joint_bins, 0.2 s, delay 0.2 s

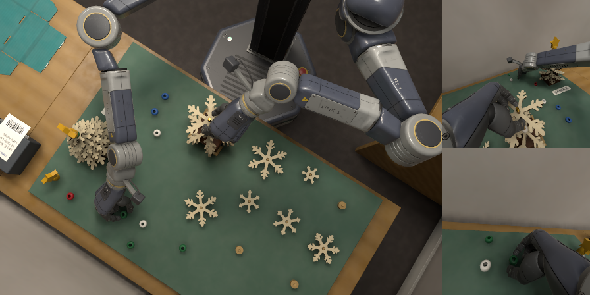R joints 19 85 -107 50 59 -40 92, 751 -137 28, 25 34 -91, 86 -51 4, 13, tips 16 26 125, 16 65 126, 7 44 74, -10 40 66, -21 39 60. L joints 37 100 -78 119 68 -66 91, 428 -10 206, -1 -43 -90, -99 13 -5, 15, tips 15 -25 124, 15 -66 125, 7 -44 68, -10 -41 61, -22 -40 55. Torso joints 513. Base. Camera 582 96 1173, -11 -5 -99, -44 90 0

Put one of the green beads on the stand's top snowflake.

128 128 128 128 128 128 128 0 128 129 128 128 125 128 128 128 128 128 128 128 128 128 128 128 116 107 129 103 137 137 0 128 128 128 128 128 128 128 128 128 128 128 128 128 128 128 127 128 128 128
